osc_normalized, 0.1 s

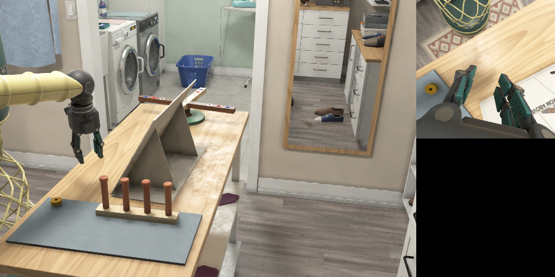R 543 -291 107, 0 13 -99, 85 52 7, 49. Camera 891 -1576 715, 2 92 -40, 100 -1 1

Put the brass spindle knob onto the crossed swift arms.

[-0.066, -0.134, -0.013, -0.026, -0.005, 0.056, 0.13]
